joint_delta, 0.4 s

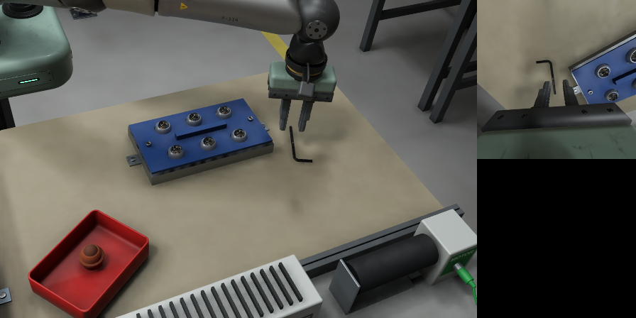R joints -32 70 54 40 -50 84 -91, 521 529 60, 1 0 -100, -42 -91 0, 24. Torso joints 481. Camera 1154 51 751, -60 36 -71, 42 90 9

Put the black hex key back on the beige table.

R541426538574512534529500
